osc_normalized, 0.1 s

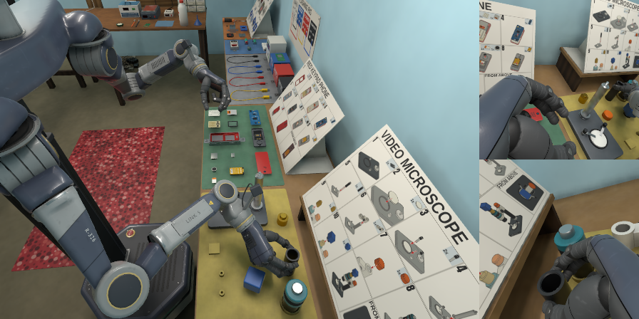R 615 -278 85, 84 -8 -54, -10 -100 0, 29, tips 15 25 124, 24 69 125, 6 70 125, -10 40 63, -21 39 56. L 425 172 248, -10 -81 -57, -99 12 0, 30, tips 15 -24 124, 24 -69 126, 6 -69 125, -10 -40 66, -22 -39 60. Base. Camera 461 -567 739, 5 70 -71, 100 -6 1

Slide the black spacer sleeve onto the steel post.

[-0.001, 0.001, 0.002, 0.000, 0.000, 0.000, 0.70, 0.000, 0.000, 0.000, 0.000, 0.000, 0.000, 0.000, 0.000, 0.000, 0.000, 0.000, 0.000, 0.000, 0.000, 0.000, 0.000, 0.000, 0.000, 0.000, 0.000, 0.000, 0.37, 0.000, 0.000, 0.000, 0.000, 0.000, 0.000, 0.000, 0.000, 0.000, 0.000, 0.000, 0.000, 0.000, 0.000, 0.000, 0.000, 0.000, 0.000]
